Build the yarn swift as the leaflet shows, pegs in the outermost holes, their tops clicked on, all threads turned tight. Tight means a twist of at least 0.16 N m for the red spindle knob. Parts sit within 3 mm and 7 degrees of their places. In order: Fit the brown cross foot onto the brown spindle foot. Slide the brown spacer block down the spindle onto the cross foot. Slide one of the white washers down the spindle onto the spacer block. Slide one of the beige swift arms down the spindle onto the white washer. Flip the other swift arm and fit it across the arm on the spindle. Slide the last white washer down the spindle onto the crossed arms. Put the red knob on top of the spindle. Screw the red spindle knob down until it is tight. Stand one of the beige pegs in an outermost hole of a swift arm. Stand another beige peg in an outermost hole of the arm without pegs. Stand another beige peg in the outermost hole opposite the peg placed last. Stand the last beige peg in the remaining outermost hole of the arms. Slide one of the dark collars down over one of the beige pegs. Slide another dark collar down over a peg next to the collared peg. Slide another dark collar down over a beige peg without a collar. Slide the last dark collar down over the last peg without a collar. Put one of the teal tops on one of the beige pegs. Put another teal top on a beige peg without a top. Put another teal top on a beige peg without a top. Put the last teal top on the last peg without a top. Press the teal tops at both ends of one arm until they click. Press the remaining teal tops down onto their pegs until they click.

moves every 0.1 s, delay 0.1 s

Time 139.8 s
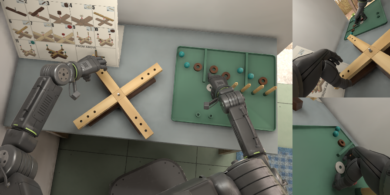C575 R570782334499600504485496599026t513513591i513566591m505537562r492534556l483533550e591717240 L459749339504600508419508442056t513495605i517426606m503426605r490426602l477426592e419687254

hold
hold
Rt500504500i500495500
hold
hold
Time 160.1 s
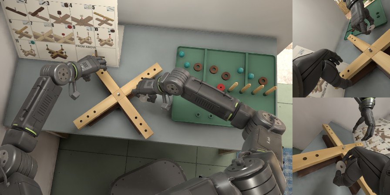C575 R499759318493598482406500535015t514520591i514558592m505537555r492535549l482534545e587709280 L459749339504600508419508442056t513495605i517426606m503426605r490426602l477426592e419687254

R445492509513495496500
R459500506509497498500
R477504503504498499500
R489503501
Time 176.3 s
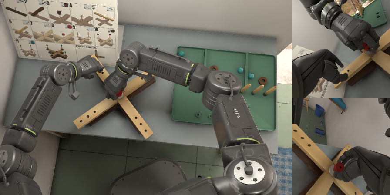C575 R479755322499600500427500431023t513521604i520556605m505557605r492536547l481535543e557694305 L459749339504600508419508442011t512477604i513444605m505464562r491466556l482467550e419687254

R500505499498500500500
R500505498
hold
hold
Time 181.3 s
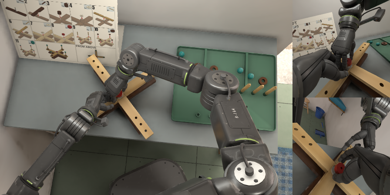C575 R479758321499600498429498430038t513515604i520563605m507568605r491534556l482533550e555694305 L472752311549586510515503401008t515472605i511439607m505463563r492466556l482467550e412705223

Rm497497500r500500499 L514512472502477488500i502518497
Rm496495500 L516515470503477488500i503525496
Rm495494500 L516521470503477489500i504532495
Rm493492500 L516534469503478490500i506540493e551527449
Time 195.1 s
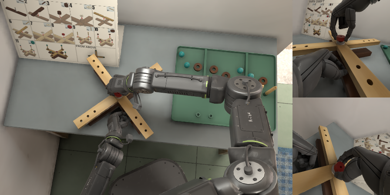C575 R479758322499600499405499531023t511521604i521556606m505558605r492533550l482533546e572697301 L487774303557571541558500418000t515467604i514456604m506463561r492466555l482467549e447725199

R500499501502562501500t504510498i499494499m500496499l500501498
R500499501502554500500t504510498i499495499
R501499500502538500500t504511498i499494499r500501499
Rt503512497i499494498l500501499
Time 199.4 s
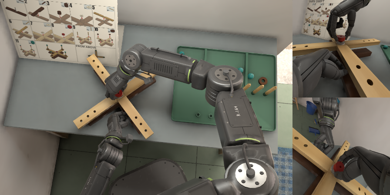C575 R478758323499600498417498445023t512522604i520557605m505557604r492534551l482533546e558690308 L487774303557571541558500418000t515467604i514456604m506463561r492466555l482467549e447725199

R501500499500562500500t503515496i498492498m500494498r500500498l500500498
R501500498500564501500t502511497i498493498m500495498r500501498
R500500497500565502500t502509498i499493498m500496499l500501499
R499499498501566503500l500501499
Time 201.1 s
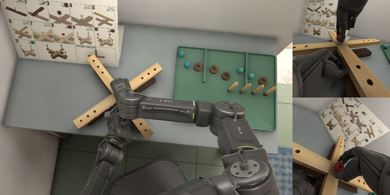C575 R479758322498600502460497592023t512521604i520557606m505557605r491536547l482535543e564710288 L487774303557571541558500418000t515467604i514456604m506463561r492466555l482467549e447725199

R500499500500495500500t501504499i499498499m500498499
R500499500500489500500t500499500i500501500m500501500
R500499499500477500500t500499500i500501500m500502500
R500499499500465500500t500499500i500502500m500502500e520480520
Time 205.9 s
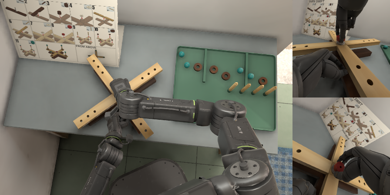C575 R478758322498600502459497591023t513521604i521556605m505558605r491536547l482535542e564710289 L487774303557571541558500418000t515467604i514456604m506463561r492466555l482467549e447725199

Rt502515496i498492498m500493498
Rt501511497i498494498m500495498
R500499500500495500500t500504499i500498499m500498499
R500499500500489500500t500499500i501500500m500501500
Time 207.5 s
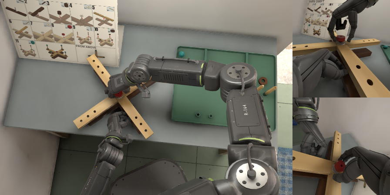C575 R479758323501600499404500472036t512515605i520564605m506564605r491534553l482533548e565687309 L487774303557571541558500418000t515467604i514456604m506463561r492466555l482467549e447725199

R498497498498464502500
R499498498
Rr500500501l501500501
hold
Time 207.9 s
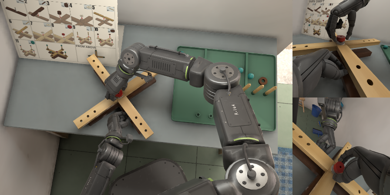C575 R479758323499600497426497433036t512515605i520564605m506563605r491534555l482533549e555688309 L487774303557571541558500418000t515467604i514456604m506463561r492466555l482467549e447725199

hold
hold
Rt500503500i500497500m500497500
Rt500506500i500494500m500495500
R500500500
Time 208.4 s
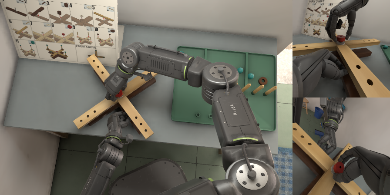C575 R479758322499600497427497431033t512516605i520562606m506562605r491534556l482533550e554688309 L487774303557571541558500418000t515467604i514456604m506463561r492466555l482467549e447725199

Rt500505500i500495500m500495500
Rt501507498i499497499m500497499
Rt502519494i499492497m499492497r500500498l500500498
Rt503528490i498487496m499488495
Rr500500497
R500499499500502500500t503527490i498487496m500488495l501500498
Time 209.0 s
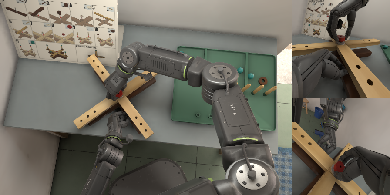C575 R479758323499600497427497431024t512521604i520557605m505557605r491534554l482533549e554688309 L487774303557571541558500418000t515467604i514456604m506463561r492466555l482467549e447725199

R500499499500514500500t503526490r500500498
R500499499501530500500t503524492i499488497m500490496r500500498l501500498e527498501
R500499499501546500500t503522493i499489497m499491497r500500498l500500498
R501500499501557500500t503520494i499491498m499492497r500500498l500500498
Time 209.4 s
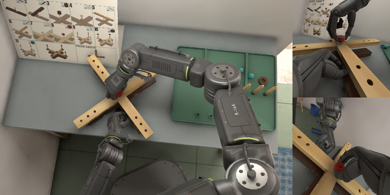C575 R479758323499600498420498440023t512521604i520557605m505557605r492534552l483533547e557688309 L487774303557571541558500418000t515467604i514456604m506463561r492466555l482467549e447725199

R501500498500561501500t503517495i499492498m500493498r500500498l500500498e537501494
R500500498500562502500t502513496i499494498m500494498r500501498
R499499497500563502500t501512497m500495498r500501498l500501499
R499499498500565503500i498492498m500494498l500501499
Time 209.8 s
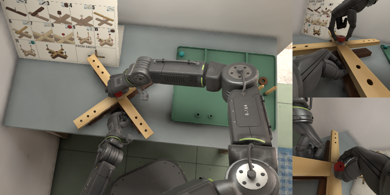C575 R479758323500600499400500497024t512522604i521558605m505558605r492534549l482533544e569687308 L487774303557571541558500418000t515467604i514456604m506463561r492466555l482467549e447724199

R499499500501567502500t503518495i498490498m500491497r500501499
R499499501502567502500t506523492i498489497m500489496l500501499
R500499501502563501500t506524492i499489497r500501499
R500499501502556501500t506525491i499487496m500487496
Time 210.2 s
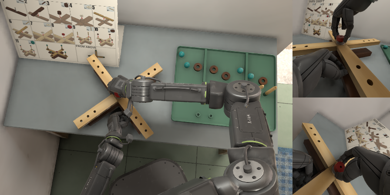C575 R479758322498600499420499560024t510521604i520557605m505558604r492535548l482535543e571700298 L487774303557571541558500418000t515467604i514456604m506463561r492466555l482467549e447724199

R500498500502540500500t505525492
Rt505523492m499489496
R500499500t504521493i498489497m499490496
R500499500t504518495i498491498m499492497
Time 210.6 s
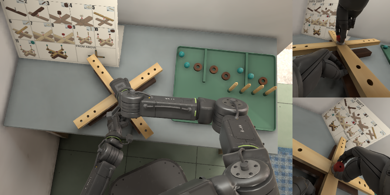C575 R479758322497600501457498590023t511521604i521557605m505557605r492536547l482535543e565709290 L487774303557571541558500418000t515467604i514456604m506463561r492466555l482467549e447724199

Rt504516496i498492499m500493498
Rt503514496m500494498
Rt503513497i499493498m500495498
Rt502511497i499494498m500496498
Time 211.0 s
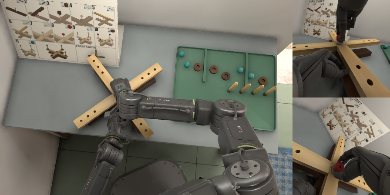C575 R479758322498600502460497592024t513521604i520557606m505557605r492536547l482535543e564709290 L487774303557571541558500418000t515467604i514456604m506463561r492466555l482467549e447724199

R500499500500498500500t501506499i500497499m500498499
R500499499500494500500t500501500i500500501m500499500
R500499500500485500500t500499500i500501500m500501500
R500500499500472500500t500499500i500502500m500502500
R500500500500460500500t500499500i500502500m500502500e522476523
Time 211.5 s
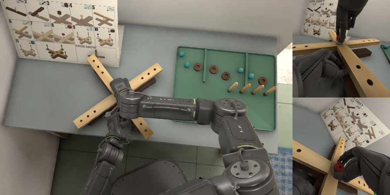C575 R478758322498600502455497589027t513519605i520558606m505558605r492536547l482535543e565708290 L487774303557571541558500418000t515467604i514456604m506463561r492466555l482467549e447724199

R501500499500449500500t500498500i500503500m500503500
R501500499499443500500t500496500i500505500m500505500r500499502l500500501
R501499500499439501500t500497500m500504500r500498505l500498504
R502499501499439501500i500502500r500500504l500499503
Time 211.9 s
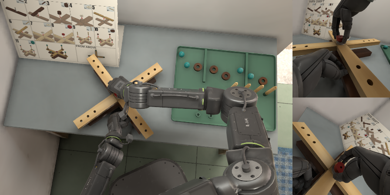C575 R478758322499600501419498558033t513516605i520562606m505562605r492535548l482535543e571700298 L487774303557571541558500418000t515467604i514456604m506463561r492466555l482467549e447725199

R502498503499439501500r500500502l501498503
R502497505500440501500r500500502l501499503
R500496505499439502500
R498496502499441502500
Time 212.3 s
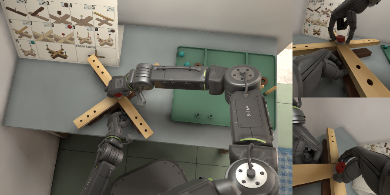C575 R479759322500600499400500497037t513515605i520564606m505564605r492534552l482533547e569687308 L487774303557571541558500418000t515467604i514456604m506463561r492466555l482467549e447725199

R497496499498444502500r500500502l500500501
R497497498498454502500l500500501
R498497498498470502500l500500501
Rr500500501
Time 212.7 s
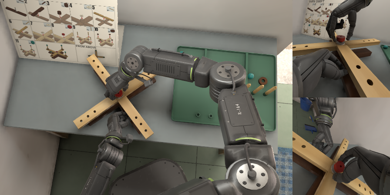C575 R479758323499600498419498442037t513515605i520564606m505564605r492534554l482533549e558687309 L487774303557571541558500418000t515467604i514456604m506463561r492466555l482467549e447725199

hold
hold
hold
hold
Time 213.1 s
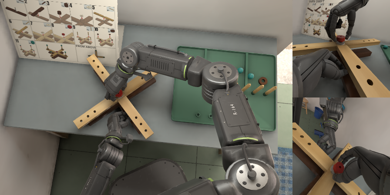C575 R478757322498600497427497431037t513515605i520564606m505564605r492534555l482533550e554688309 L487774303557571541558500418000t515467604i514456604m506463561r492466555l482467549e447725199

R501500500t500505500i500493500m501495500
R501501500
Rt500505500i500493499m500495500
Rt500505500i500497499m500496500
Rt500509498i499493498m500496499
Rt501516495i499489497m500493497r500500497l500500498
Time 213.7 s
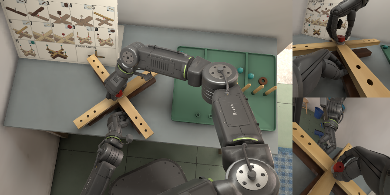C575 R478758322498600497427497431026t513520605i520558605m506559605r492534555l482533550e554688309 L487774303557571541558500418000t515467604i514456604m506463561r492466555l482467549e447725199

Rt502521493i498487497m499490496l501500498
Rt502519494i498488497m499491497
Ri498488497m499491497r500500498l501500498
Rt502518495m500491497r500500498
R500500500501507500500t502516495i498489497m500492497r500500498l500500498
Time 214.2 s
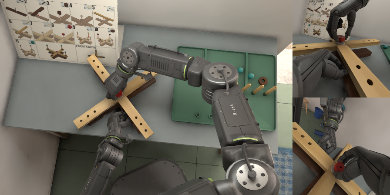C575 R479758323498600497427497431024t513521604i520557605m505558605r492534552l483533547e554688309 L487774303557571541558500418000t515467604i514456604m506463561r492466555l482467549e447725199

R501500500501520500500t501515496i498490498r500500498l500500498
R501500500501536499500t501514497m500493498r499500498e532496501
R501500500500550499500t501515496r499500498l500501498
R501500500500559500500i499489497r500501498
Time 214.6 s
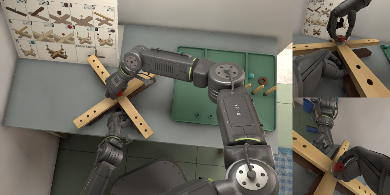C575 R479758323499600498414498449024t513521604i520557606m505558605r492534549l483533545e559688309 L487774303557571541558501418000t515467604i514456604m506463561r492466555l482467549e447725199

R501500498500563501500e536504492
R501500498500564502500t500513497i498490497r500501499l500501499
R500500498500564503500t500512497
R500499499501566503500r499501499
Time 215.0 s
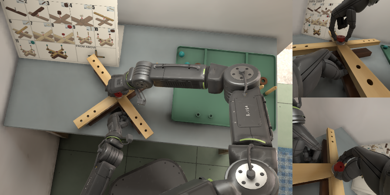C575 R479758322500600499401500511024t512521604i520557606m505559605r492535548l482534543e569688308 L487774303557571541558500418000t515467604i514456604m506463561r492466555l482467549e447725199

R500499501502567502500t503513497l500501500
R500499501502566502500t504514496
R501499501502561501500
R501499501502551501500
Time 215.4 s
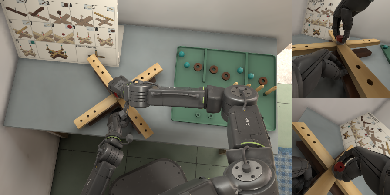C575 R478758322498600500430499571024t513521604i520557605m505558605r491536547l482535543e571701297 L487774303557571541558500418000t515467604i514456604m506463561r492466555l482467549e447725199

R501499500501533501500t502516496i499490498
R501499500501518500500t501517495i499489497
hold
Rt501516495i498490497
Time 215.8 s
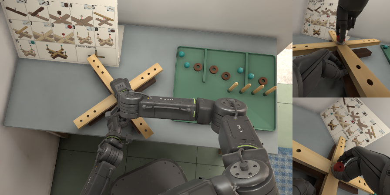C575 R479758322498600502459498591024t513521604i521556606m505558605r491536547l482535543e565709290 L487774303557571541558500418000t515467604i514456604m506463561r492466555l482467549e447725199

hold
Rt501515496i498491498
R501499500500498500500t500509498i499495499m500496499
R501499500500494500500t500502500i500499500m500499500e505495506
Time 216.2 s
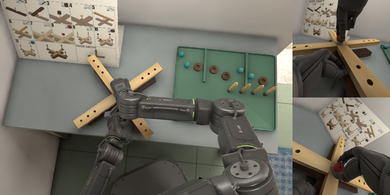C575 R479758323498600502460497592024t513521604i520557606m505558605r491536547l482535543e564709290 L487774303557571541558500418000t515467604i514456604m506463561r492466555l482467549e447725199

R501499500500486500500t500499500i500501500m500501500
R500500499500473500500t500499500i500501500m500502500
R500500499500461500500t500498500i500502500m500502500
R500500499500450500500t499498500i500502500m500503500
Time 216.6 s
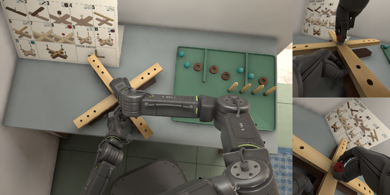C575 R479758322498600502445498584028t514518605i521558606m505559605r491536547l482535543e567707292 L487774303557571541558500418000t515467604i514456604m506463561r492466555l482467549e447725199

R501499499499443500500t499495500i500506500m500504500r500500501l500499502e517459533
R501499500499439501500t499497500r500499503l500498503
R501499500499438501500i499503499r501497504l501498505
R502498503499439501500r500499505l500500503
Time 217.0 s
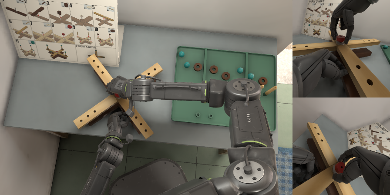C575 R479758322499600500408499538036t513515605i521564606m505563605r491535549l481534545e572697301 L487774303557571541558500418000t515467604i514456604m506463561r492466555l482467549e447725199

R501497505499440501500l500500503
R500496505499440502500r500501503
R498496502499440503500r500500502
R497496499498443503500l501500501
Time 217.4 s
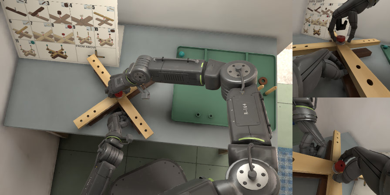C575 R480759323501600499403501475037t513514605i520564605m505564605r492534554l481533549e567686309 L487774303557571541558500418000t515467604i514456604m506463561r492466555l482467549e447724199

R497496498498453503500r500500501
R498497498498469502500t500501500r500500501
hold
hold
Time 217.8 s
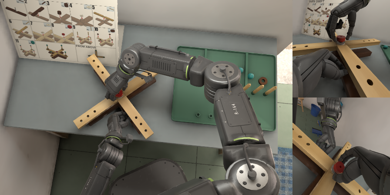C575 R479758323498600497425497434036t513515605i520564605m505564605r492534555l482533550e556687309 L487774303557571541558500418000t515467604i514456604m506463561r492466555l482467549e447724199

hold
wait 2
Rt500505500i500496500m500495500
hold
R500500500t500505500i500496500m500495500
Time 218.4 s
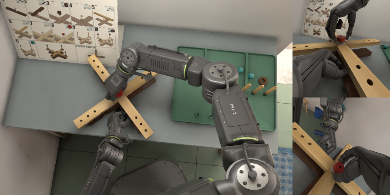C575 R479758322498600497427497431034t513516605i520563605m505563605r492534555l482533550e554687309 L487774303557571541558500418000t515467604i514456604m506463561r492466555l482467549e447724199

Rt500499500i500496500m500496500
Rt500499500i500496500
Rt500510498m500496499
Rt501521494i499493498m500491496r500500497l500500498
Rt502523493i499492497m499490495
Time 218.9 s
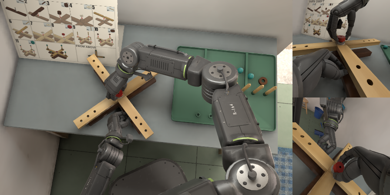C575 R479758323498600497427497431027t513518605i520558605m505557606r492534555l482533550e554687309 L487774303557571541558500418000t515467604i514456604m506463561r492466555l482467549e447724199

Rt502523493i499490497m499489496
Rt503521493m499490496r500500498l501500498
R500499499501505500500t503520494i499491498r500500498
R500499499501519500500t503519494i499492498m500491497r500500498l501500498
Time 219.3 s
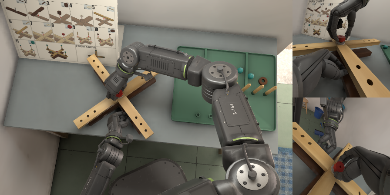C575 R479758323499600497427497431023t512521604i520557605m505557605r492534552l482533547e554687309 L487774303557571541558500418000t515467604i514456604m506463561r492466555l482467549e447724199

R501500499501534500500t502518495m500492497r500500498l500500498e531497501
R501500499500549500500t502516495i499493498r500500498
R502500499500558500500r500500498l500500498
R501500498499561501500t502518495i499491498m500491497r500501498l500501498e535500495
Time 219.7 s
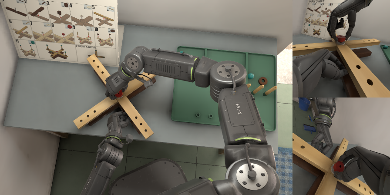C575 R479758323499600499411499454024t513521604i520558605m505557605r492534550l482533545e561686310 L487774303557571541558500418000t515467604i514456604m506463561r492466555l482467549e447724199

R500500497499561502500t502520494i498489497m500490496
R499499497500562502500t502523492i498487496m500488495
R499499498501564502500r500501499l500501500
R499499500502567502500i499488497
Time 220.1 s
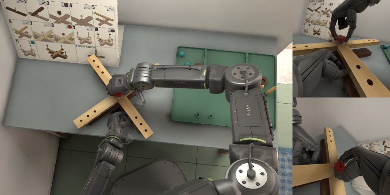C575 R479758322499600499401500516023t512522604i520558605m505557605r492535548l482534543e571688307 L487774303557571541558500418000t515467604i514456604m506463561r492466555l482467549e447725199

R499499500502567502500m500488496
R500499501502562502500
R500499500502553501500t504521493i498490497m500489496r499501500
R500499500502536500500t504520494m500490497
